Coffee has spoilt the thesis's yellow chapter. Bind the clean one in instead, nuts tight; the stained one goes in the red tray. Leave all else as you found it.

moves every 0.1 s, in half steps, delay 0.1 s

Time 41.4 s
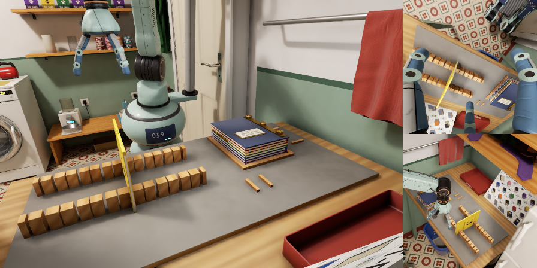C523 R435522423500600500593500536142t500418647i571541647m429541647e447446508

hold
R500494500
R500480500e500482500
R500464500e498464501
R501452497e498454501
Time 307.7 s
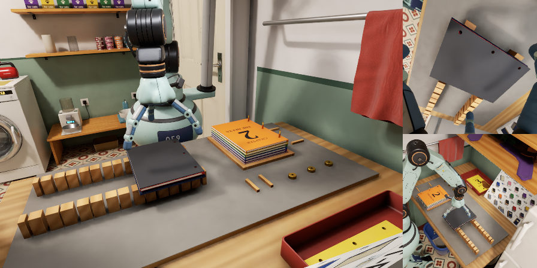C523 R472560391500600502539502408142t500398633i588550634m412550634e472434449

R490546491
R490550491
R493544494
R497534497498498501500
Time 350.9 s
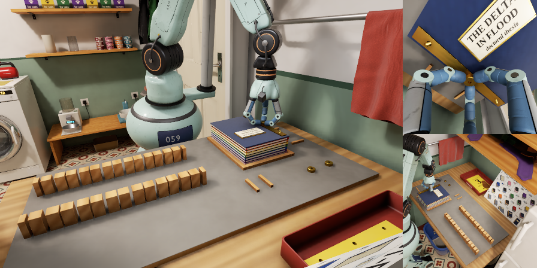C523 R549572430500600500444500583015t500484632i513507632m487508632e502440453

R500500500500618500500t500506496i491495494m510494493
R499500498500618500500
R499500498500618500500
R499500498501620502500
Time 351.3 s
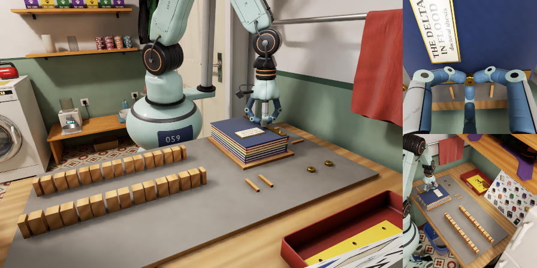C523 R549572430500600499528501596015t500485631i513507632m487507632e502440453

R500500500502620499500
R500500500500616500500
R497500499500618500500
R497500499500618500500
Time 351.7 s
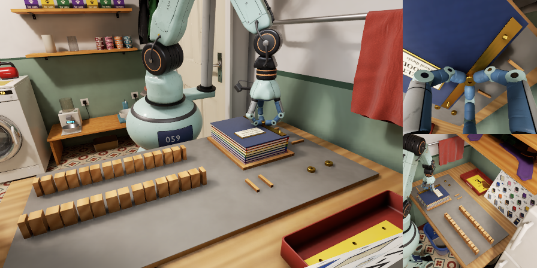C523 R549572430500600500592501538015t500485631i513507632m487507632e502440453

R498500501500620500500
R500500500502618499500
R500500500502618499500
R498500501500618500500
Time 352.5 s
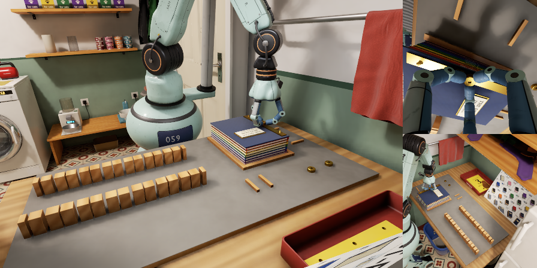C523 R549572430500600500518500402015t500485631i513507632m487507632e502440453

R500500500500620500500
R500500500500620500500
R500500500500616500500
R500500500500618500500
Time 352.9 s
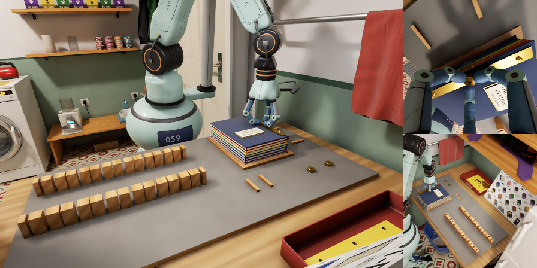C523 R549572430500600500435500424015t500485631i513507632m487507632e502440453

R500500500500618500500
R500500500500618500500
R500500500500602500500
R500500500500560500500
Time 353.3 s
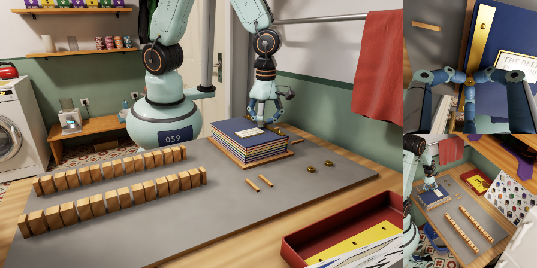C523 R549572430500600500400500501015t500484631i513507632m487507632e502440453

R499500498500520500500
Rt500504498i493496495m507496495
Ri494497496m507496496
R500498500500500500500t500503499i496498498m505497498
R500496500500502500500t500501499i499499499m501499499
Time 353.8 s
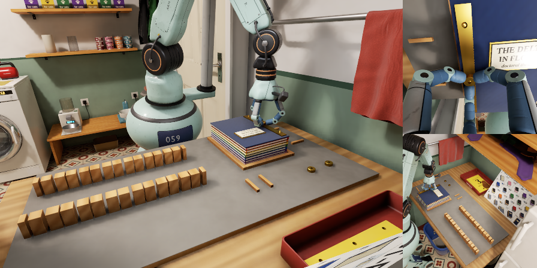C523 R549572430500600500402500518015t500484632i513507631m487507632e502440453

R500496500500488500500t500499500i501501500m499501500
R500496500500444500500t500497499i503502499m497502499
R500498500500402500500t500497499i503501499
R500500500500384500500i502501500
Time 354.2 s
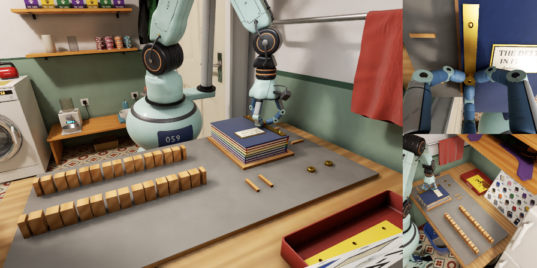C523 R549572430500600500400500501018t500482632i515508632m485508632e501440453

R500500500500380500500t500499500m499501500
R500500500500382500500t500499501i501501501m499501501
R500500500500382500500m499501501
R500500500500382500500m499501501
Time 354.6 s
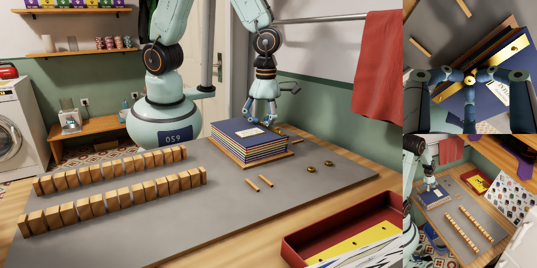C523 R549572430500600500436500423023t500480632i517509632m483509632e501440453

R500500500500380500500
R500500500500380500500
R500500500500382500500
R500500500500382500500
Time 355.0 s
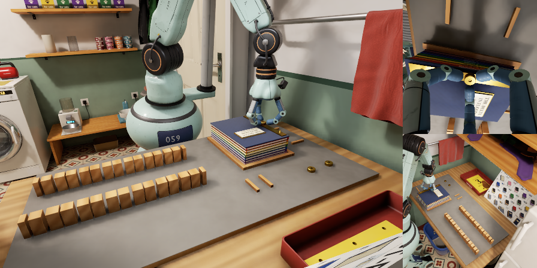C523 R549572430500600500520500402024t500479632i517510632m482510632e501440453

R500500500500382500500
R500500500500382500500
R500500500500382500500
R500500500500380500500
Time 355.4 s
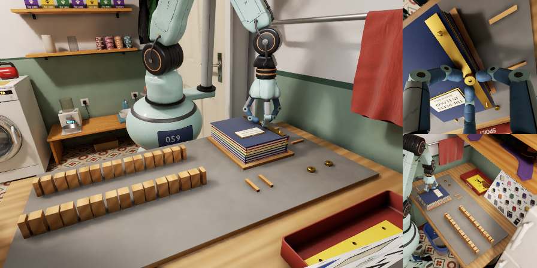C523 R549571430500600500589500454024t500479632i517510632m482510632e501440453

R500500500500380500500
R500500500500382500500
R500500500498382501500
R500500500498380501500
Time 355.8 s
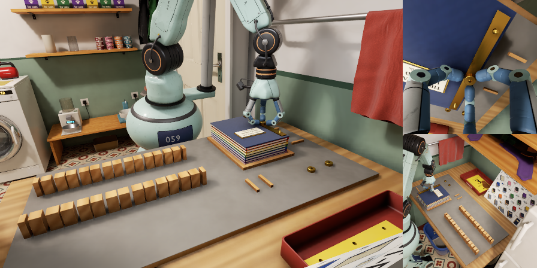C523 R549571430500600500591500541024t500479632i517510632m482510632e501440453

R500500500500380500500
R500500500500382500500
R500500500500380500500
R500500500500378500500
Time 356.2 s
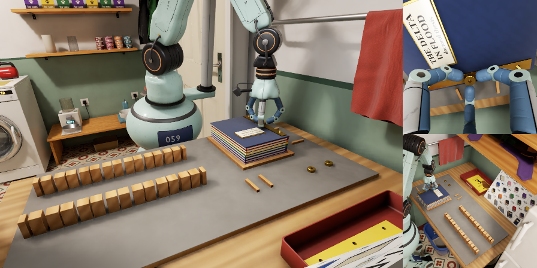C523 R549571430500600500526500597024t500479632i517510632m482510632e501440453

R500500500500380500500
R500502500500380500500
R500502500500396500500t500505500i496498500m504498500
R500502500499442498500
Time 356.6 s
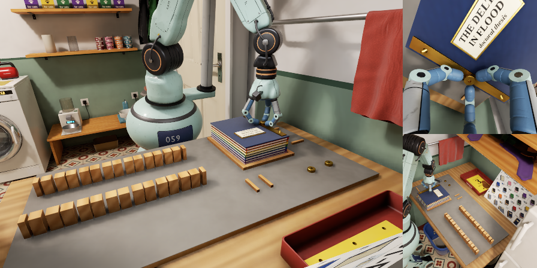C523 R549572430500600500439500580024t500479632i517510632m482510632e501440453

Rt500505500m504498500
R500500500500498500500t500501500i496498500m504498500
Rt500500499i499499499m502499499
Rt500504497i495497496m506497496
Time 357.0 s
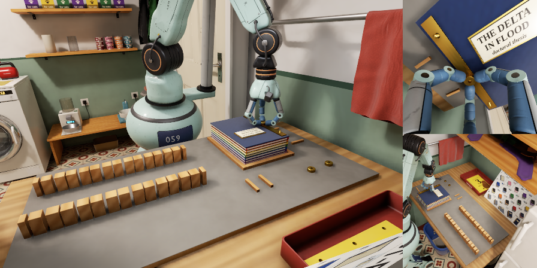C523 R549572430500600500421500561017t500484633i514508633m486508633e501440453

Rt500507495i491495493m510495492
Rt500508495i489494492m511494492
R500500500500516500500
R500498500500560500500
R500498500500600500500
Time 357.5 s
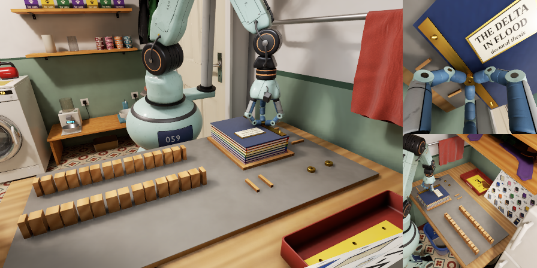C523 R549572430500600500428500570014t500485631i513507631m487508632e502440453

R499498498500614500500
R499498498500616500500
R500500500500618500500
R500500500500620500500
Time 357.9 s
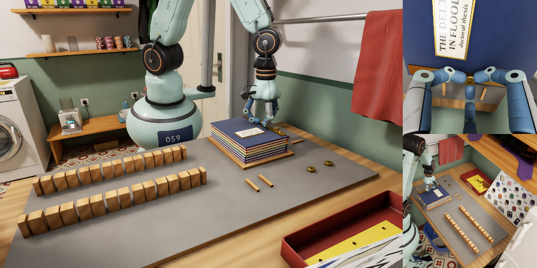C523 R549572430500600500505500600014t500485631i513507631m487508632e501440453

R500500500500618500500
R500500500500620500500
R499500498502620499500
R499500498502620499500
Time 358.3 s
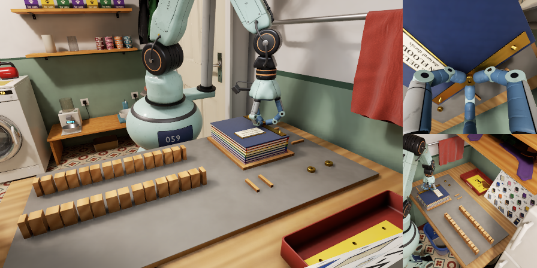C523 R549572430500600499581500559014t500485631i513507631m487508632e502440453

R500500500501620502500
R500500500501618502500
R500500500500620500500
R498500501500618500500
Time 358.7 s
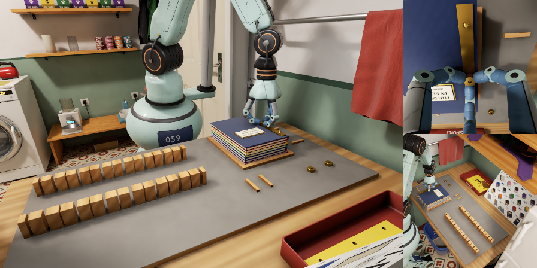C523 R549572430499600500596501473014t500485631i513507631m487508632e502440453

R497500499500618500500
R499500498500618500500
R500500500500618500500m509493493
R500500500500618500500
